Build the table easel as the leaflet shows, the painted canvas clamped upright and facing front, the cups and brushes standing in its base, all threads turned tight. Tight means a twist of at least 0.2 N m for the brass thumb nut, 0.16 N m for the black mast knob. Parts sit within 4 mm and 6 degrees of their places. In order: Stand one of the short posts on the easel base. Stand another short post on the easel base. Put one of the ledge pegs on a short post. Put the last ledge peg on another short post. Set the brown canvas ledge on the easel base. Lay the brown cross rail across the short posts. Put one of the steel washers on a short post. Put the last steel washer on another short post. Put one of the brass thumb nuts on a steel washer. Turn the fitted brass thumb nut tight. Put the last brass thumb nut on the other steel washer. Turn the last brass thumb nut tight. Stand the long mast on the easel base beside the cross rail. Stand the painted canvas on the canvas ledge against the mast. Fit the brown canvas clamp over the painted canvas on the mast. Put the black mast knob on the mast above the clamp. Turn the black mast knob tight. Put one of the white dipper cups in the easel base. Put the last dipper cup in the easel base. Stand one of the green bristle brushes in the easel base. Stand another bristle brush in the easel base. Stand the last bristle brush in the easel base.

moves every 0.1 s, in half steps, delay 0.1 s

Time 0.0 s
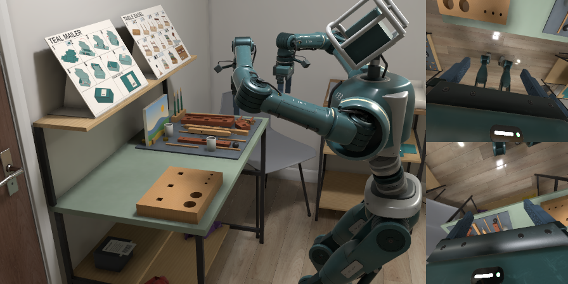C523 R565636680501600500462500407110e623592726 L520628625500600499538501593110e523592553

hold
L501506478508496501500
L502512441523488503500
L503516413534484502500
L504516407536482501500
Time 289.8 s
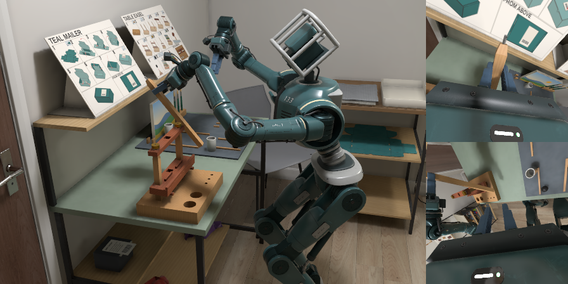C523 R495617713476582448535557574024e530622795 L439617659420553529522482596019e516635595

L479412462507500535500
L482412458505498536500
L491414447503498536500
L504416437502500532500
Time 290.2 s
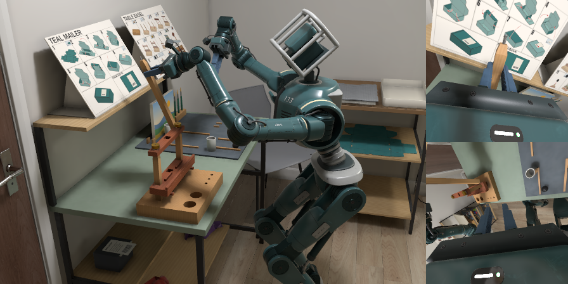C523 R495617713476582448535557574024e530622795 L434598651409529530526484595019e519633591

L517418429500500528500
L527420428497500525500
L537428429495500521500e524496465
L545436428496500519500e529498460
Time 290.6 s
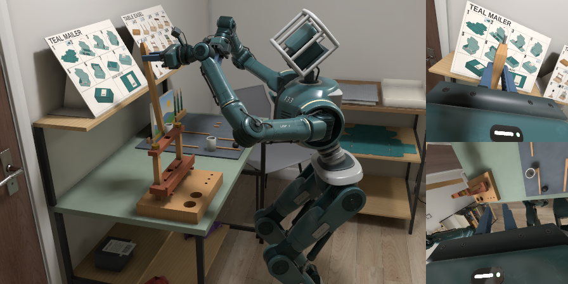C523 R496617713476582448535558574024e530622795 L437581637405509530529490595019e523631583

L553454426494500515500e536500453
L557470428493500509500
L545494446495500505500
L528514468496500503500
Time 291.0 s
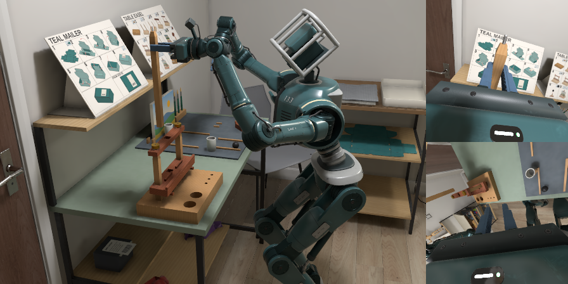C523 R495617713476582448535557574024e530621795 L447571621405500530530497595019e531631573

L512520484
L505514491498500500500
L503506496
hold
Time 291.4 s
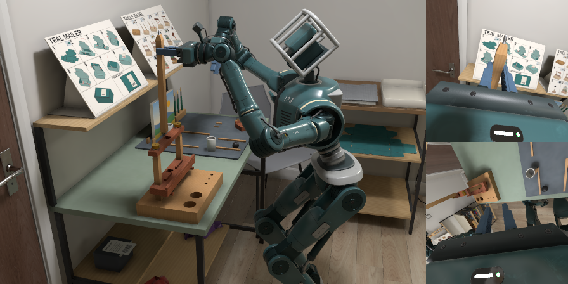C523 R495617713476582448535557574024e530621795 L451573616405500530530500595019e535634568

hold
hold
L500500500
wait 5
L500498500
hold
hold
hold
L500502500
L502506498
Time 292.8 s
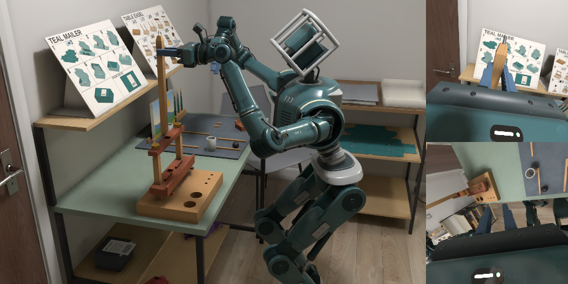C523 R495617713476582448535557574024e530621795 L452574616405500530530500595019e535634568

L504510497498500498500
L504510497
L502510500500500498500
L502510500500500498500
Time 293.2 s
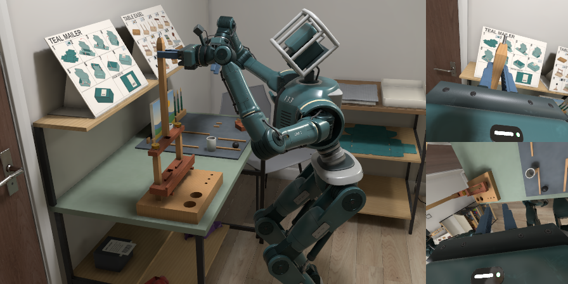C523 R496617713476582448535557574024e530621795 L452576615405501530530501595019e536635567

L502510500
L502510500
L500510500
L500510500
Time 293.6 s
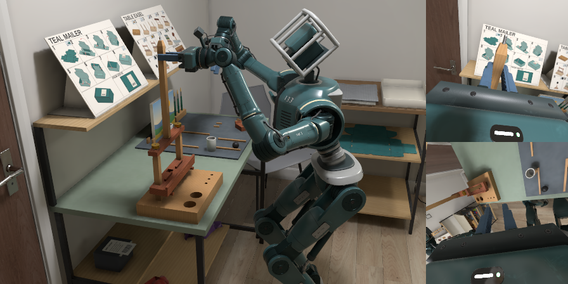C523 R495617713476582448535557574024e530621795 L452578615405502530530500595019e537636566

L500510500
L500508500
L500508500
L500510500
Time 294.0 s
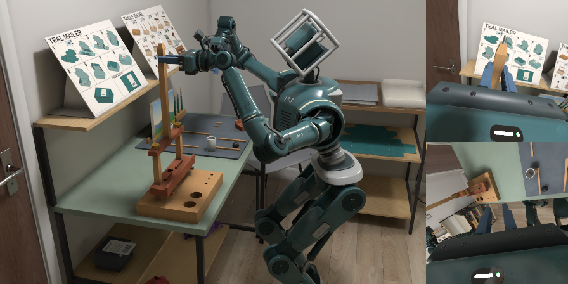C523 R495617713476582448535557574024e530621795 L452580615405502530530500595019e537637566

L500508500
L500504500
hold
hold
L500520500
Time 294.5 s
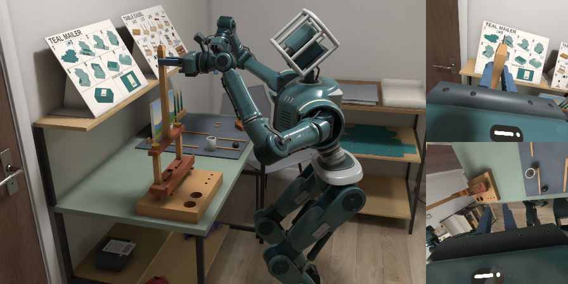C523 R495617713476582448535557574024e530621795 L452581615405502530530500595019e538638565

L500540500
L500548498
L500548500
L500548500
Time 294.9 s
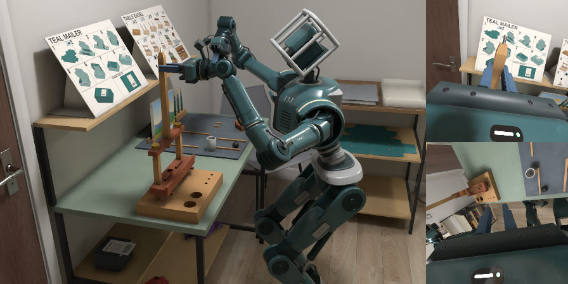C523 R495617713476582448535557574024e530621795 L452588615405502530530500595019e540642563

L500548502
L500548500
L500546500
L500542500500500498500
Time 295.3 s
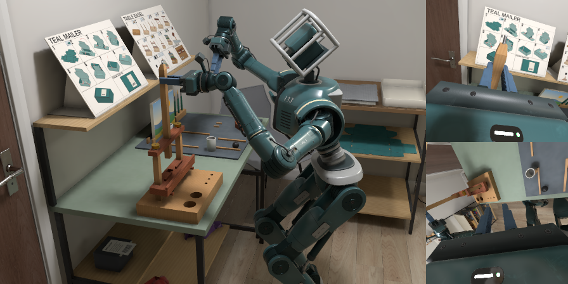C523 R495617713476582448535557574024e530621795 L452598615405502530530500595019e544648560

L500534500
L500522500
L500512500
L500506500
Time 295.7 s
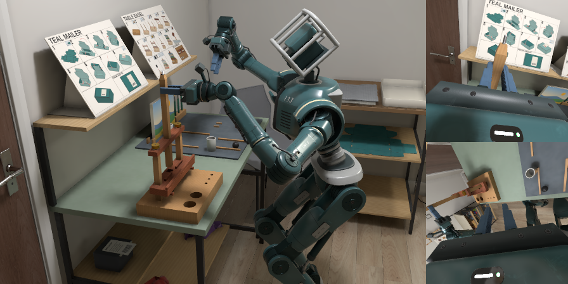C523 R495617713476582448535557574024e530621795 L452606615405502530530500595019e547651559

hold
hold
L500500500
L500504500
L498508498502500500500
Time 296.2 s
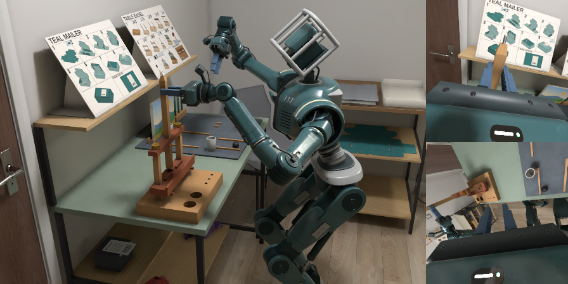C523 R495617713476582448535557574024e530621795 L452606615405502530530500595019e547652558

L498510498
L500510500500500502500
L502510502
L500510500
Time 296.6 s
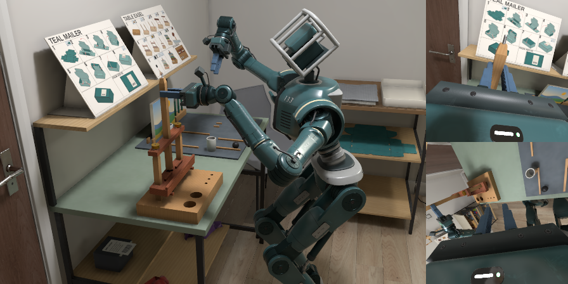C523 R496617713476582448535557574024e530621795 L452608615405502530530500595019e548653558

L500510500
L500512500
L500512500
L498510500
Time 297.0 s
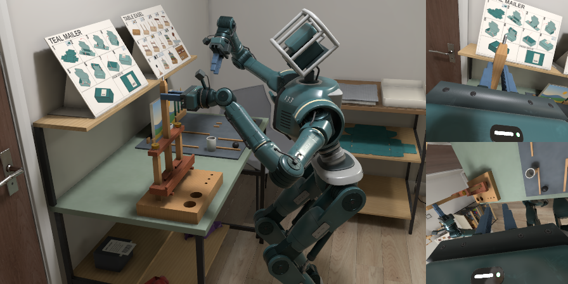C523 R496617713476582448535557574024e530621795 L452611615405502530530500595019e549654558

L500510500
L500510500
L500510500
L498510500
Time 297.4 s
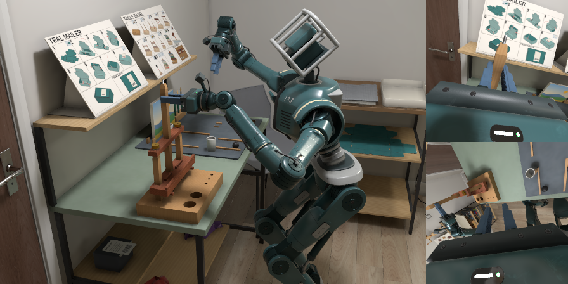C523 R496617713476582448535557574024e530621795 L452613615405502530530500595019e550655557

L498512500
L500510500
L500510500
L500510500
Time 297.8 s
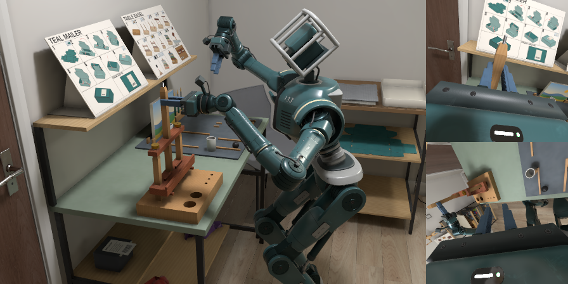C523 R496617713476582448535557574024e530621795 L452616615405502530530500595019e551656557

L500512500
L500510500
L500510500
L498510500
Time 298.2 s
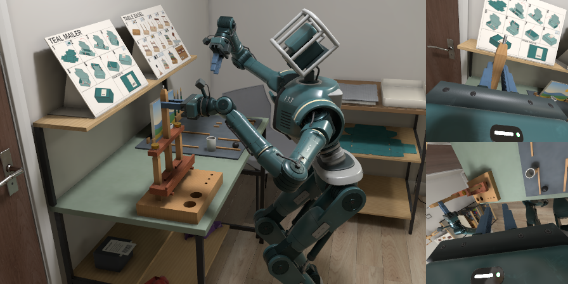C523 R496617713476582448535557574024e530621795 L452618615405502530530500595019e552657557

L498512500
L500510500
L500510500
L500510500
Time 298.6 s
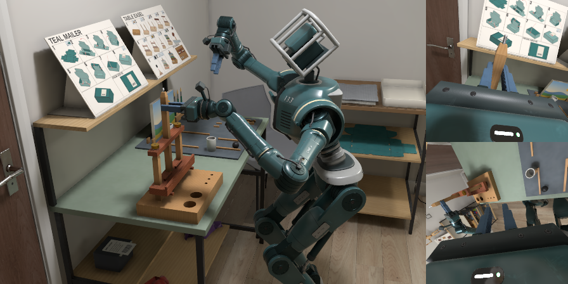C523 R495617713476582448535557574024e530621795 L452620615405502530530500595019e553658556

L500512500
L500510500
L500510500
L500512500
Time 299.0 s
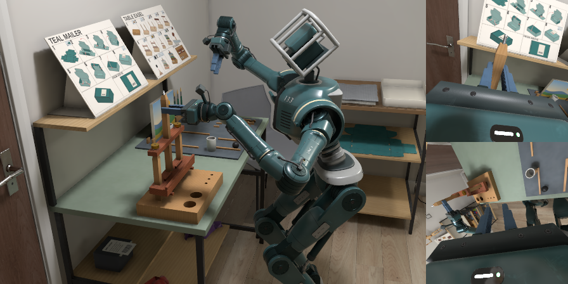C523 R496617713476582448535557574024e530621795 L452623615405502530530500595019e554659556

L498512500
L498510500
L500510500
L500510500
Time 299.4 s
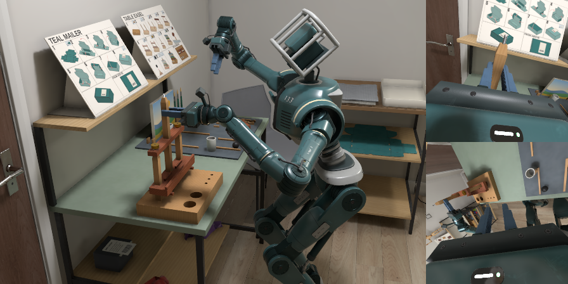C523 R496617713476582448535557574024e530621795 L452625615405502530530500595019e554660556

L500512498
L498512498
L498512498
L498512500
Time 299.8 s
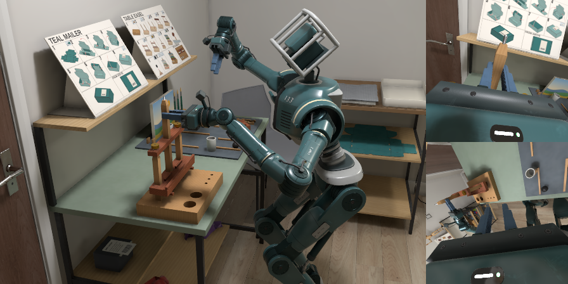C523 R496617713476582448535558574024e530621795 L452627615405502530530500595019e555661556

L500512500
L500510498
L500510498
L498512498
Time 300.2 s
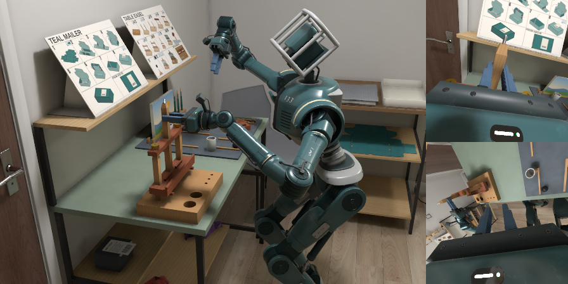C523 R496617713476582448535557574024e530621795 L452630615405502530530500595019e556662556

L498512500
L500510500
L500512498
L500512498
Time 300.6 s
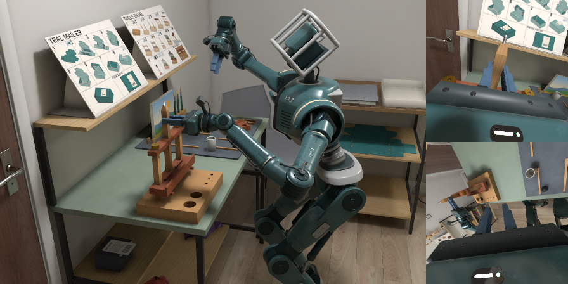C523 R496617713476582448535557574024e530621795 L452632615405502530530500595019e557663556

L498512498
L498510500
L498512498
L500512498
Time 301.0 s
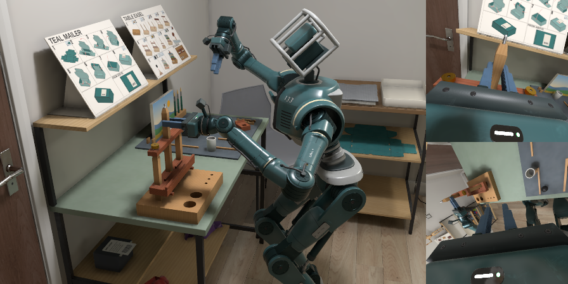C523 R496617713476582448535558574024e530621795 L452635616405502530530500595019e558664556

hold
L498500500500500500500
hold
hold
